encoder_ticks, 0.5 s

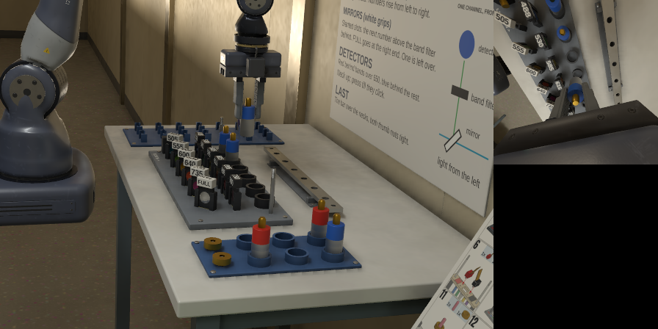R joints 13 23 89 -1 68 77, 465 -97 159, 0 -1 -100, 100 0 0, 27. Torso joints 484. Base. Camera 37 -1519 505, 28 91 -29, 96 -27 6
2199,2308,3062,2042,2818,2921,27,484,0,0,2048

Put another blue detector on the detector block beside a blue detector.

2131,2364,3133,2046,2691,2989,0,484,0,0,2048
